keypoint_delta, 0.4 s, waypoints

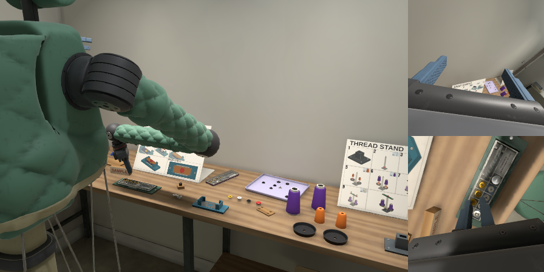R -375 631 1515, 27 96 6, 20 0 -98, 16. L -599 32 1769, 92 13 37, 39 -33 -86, 110. Base. Camera 711, 0 29 96, 100 1 0

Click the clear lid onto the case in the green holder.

R448497504482496529513495544 L500500500500500500500500500 B500500500
